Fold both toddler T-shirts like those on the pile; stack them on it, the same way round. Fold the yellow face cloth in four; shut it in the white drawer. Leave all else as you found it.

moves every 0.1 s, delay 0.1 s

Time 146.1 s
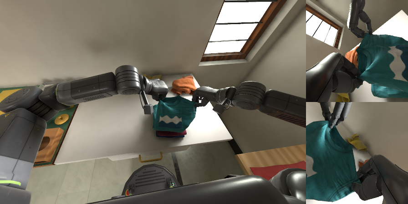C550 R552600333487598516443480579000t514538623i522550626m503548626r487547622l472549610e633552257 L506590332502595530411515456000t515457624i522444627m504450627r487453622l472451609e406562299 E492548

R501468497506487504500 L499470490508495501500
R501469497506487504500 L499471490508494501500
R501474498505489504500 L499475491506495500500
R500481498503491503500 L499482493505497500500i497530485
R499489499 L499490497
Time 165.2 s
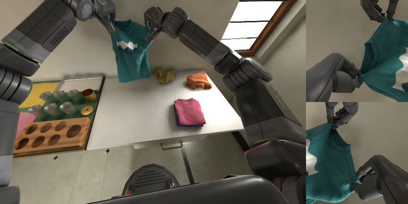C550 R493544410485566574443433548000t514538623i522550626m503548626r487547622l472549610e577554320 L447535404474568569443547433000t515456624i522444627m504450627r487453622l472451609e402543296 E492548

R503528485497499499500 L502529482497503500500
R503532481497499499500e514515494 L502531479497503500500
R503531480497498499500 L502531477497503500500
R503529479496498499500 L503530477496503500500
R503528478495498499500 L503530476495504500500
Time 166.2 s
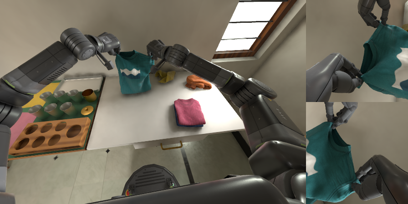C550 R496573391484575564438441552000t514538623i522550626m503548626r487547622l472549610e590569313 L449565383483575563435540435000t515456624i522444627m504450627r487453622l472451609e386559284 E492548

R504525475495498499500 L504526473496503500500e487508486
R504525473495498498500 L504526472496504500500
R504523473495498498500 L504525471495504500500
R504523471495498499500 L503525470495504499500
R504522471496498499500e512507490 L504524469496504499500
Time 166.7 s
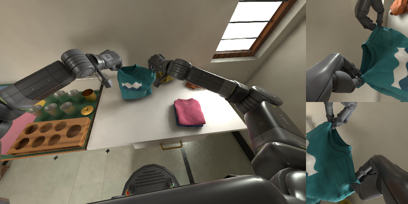C550 R498586378483580557435447555000t514538623i522550626m503548626r487547622l472549610e596574308 L452579370487580559431535437000t515456624i522444627m504450627r487453622l472451609e380564277 E492548

R504521470496498499500e512505490 L504523468496504500500
R505520470496498499500 L504521469496503500500
R504516474496499499500 L503517473496503500500
R503512481497499499500 L503513479
R501505489498499499500 L501506489
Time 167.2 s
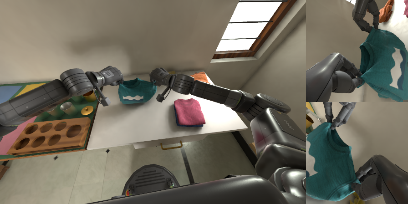C550 R500596364483584551433452557000t514538623i522550626m503548626r487547622l472549610e600577304 L453590355491583554427532439000t515456624i522444627m504450627r487453622l472451609e376568270 E492548

R501501496 L501502496499501500500
hold
L500499499
hold
hold
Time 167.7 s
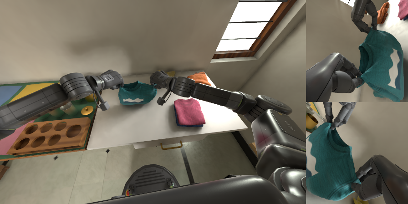C550 R500597363483585550432453557000t514538623i522550626m503548626r487547622l472549610e601577304 L454591354491584554427531439000t515456624i522444627m504450627r487453622l472451609e376568270 E492548

hold
R501498498
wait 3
R501499498 L500499498
R501503494499500500500 L501502493499500500500
R502507488497499499500 L502506486497501500500
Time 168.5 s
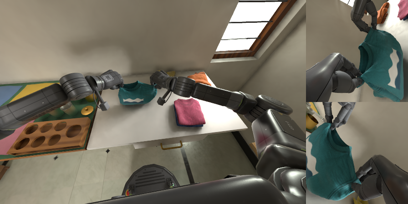C550 R500597362483585550432453557000t514538623i522550626m503548626r487547622l472549610e601577303 L454592353491584553427531439000t515456624i522444627m504450627r487453622l472451609e375568269 E492548

R503512481495499498500 L503512478495503500500
R504515476494499498500 L503516472494504500500
R504518473493499498500 L504519469493505500500
R504518474493498498500 L504519469493505500500
R504519474493498497500 L504520470492505499500
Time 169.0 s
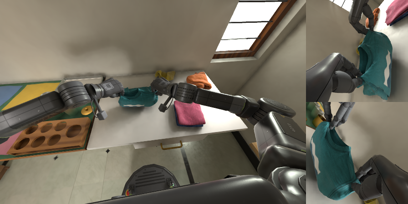C550 R502605352485590542430460560000t514538623i522550626m503548626r487547622l472549610e604579300 L455599341494589546423526441000t515456624i522444627m504450627r487453622l472451609e372569264 E492548

R503519474493498497500 L504521470492504499500
R503519474493498498500e505502495 L504521471492504500500
R504518475493499498500e505501495 L504521471493505500500e495500490
R504518475493499498500 L504522472493504500500
R504518475493499497500 L504523473493504501500
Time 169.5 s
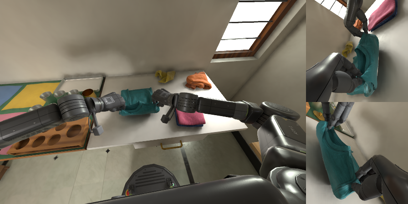C550 R504615339488594531427471562000t514538623i522550626m503548626r487547622l472549610e606580298 L457610327498594535419519444000t515456624i522444627m503450627r487453622l472451609e370570259 E492548

R503519476493499497500 L504524473493503501500
R503520476493499497500 L504524474493503501500
R503519477493499497500 L504525475493502501500
R503518478494499497500 L503525476493502502500
R503515482495499498500 L503521480494502502500
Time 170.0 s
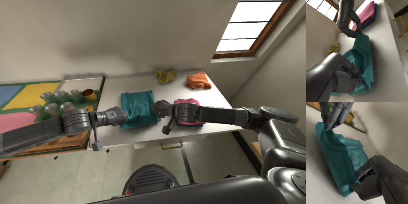C550 R505625327492598519425482563000t514538623i522550626m503548626r487547622l472549610e607584295 L459623313498597523416511446000t515456624i522444627m503450627r487453622l472451609e370574256 E492548

R502511486496499498500 L502516485496501501500
R502506493 L501508492498501500500
hold
hold
L500500500
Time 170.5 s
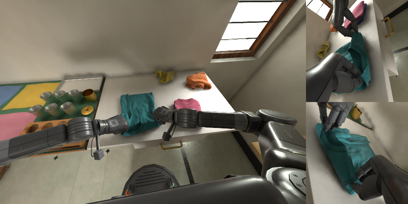C550 R506629322494599515424486563000t514538623i522550626m503548626r487547622l472549610e607585294 L460629308497598519415508447000t515456624i522443627m503450627r487453622l472451609e370576255 E492548

hold
R500497498 L500497498500501501500
R501494496500498501500 L500492495500503501500
R501491492500496501500 L500487491501506501500
R503489489501495501500 L500485487502509501500
R502490486501494502500 L501486483502510501500
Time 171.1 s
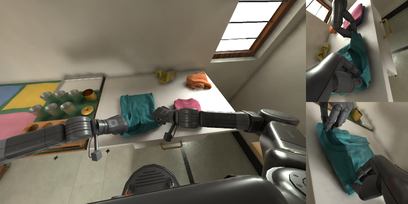C550 R506627320493599515422485561000t514538623i522550626m503548626r487547622l472549610e609583294 L460626306497598520412507452000t515456624i522443627m503450627r487453622l472451609e369573253 E492548

R503493486501493502500 L501491481502511501500
R503498486501493502500 L501496480502511502500
R503503486502494502500 L501501480501511503500
R503506487502495502500 L501504481501510503500
R503508490501496502500 L501506485501508502500
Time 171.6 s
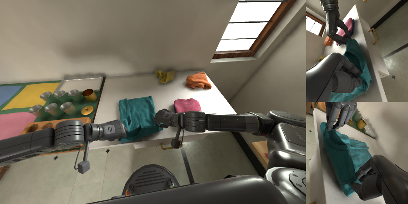C550 R507625313488598516417481552000t514538623i522550626m503548626r487547622l472549610e613582289 L461623297498597524405505469000t515456624i521443627m503450627r487453622l472451609e367570250 E492548

R502506494 L501505489500506502500
R501503497
R501501499500499500500
L499500500500500500500
hold
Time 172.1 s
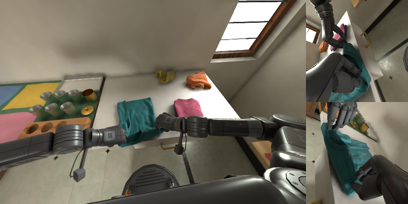C550 R508627311486598517415479549000t514538623i522551626m503548626r487547622l472549610e614583287 L461625293498597524403504476000t515456624i521443627m503450627r487453622l472451609e366571249 E492548

hold
R500494505501501500500e500495504 L499493506501498500500
R499487509502502501500 L498486513502495499500
R499478514503503501500 L497475520503493498500
R498472517504504502500 L496469524504491497500e498487504
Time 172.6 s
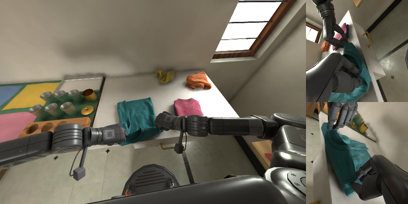C550 R507624313485597519416478550000t514538623i522550626m503548626r487547622l472549610e614581289 L461621296498596526404506473000t515456624i521443627m503450627r487453622l472451609e366569250 E492548

R498468520505504502500 L496464526505490496500
R498468520505504502500 L496464527505489496500
R497468520505504502500 L496464528505490496500
R497469521505504502500 L496465528505490496500
R497469522505504502500 L496465528505490496500
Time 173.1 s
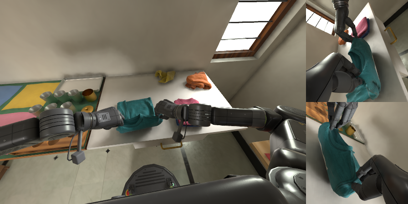C550 R506609323483595527421471553000t514538623i522550626m503548626r487547622l472549610e612576294 L459604309499594534411515458000t515455624i522443627m503450627r487453622l472451609e366564253 E492548

R498469522505504502500 L497466528505490497500
R497468523506504502500e494487511 L497466528506491498500
R497469523506504502500 L497466528506492499500
R497468524506503502500 L497465528507494499500
R497467524507503502500 L497465528507494499500
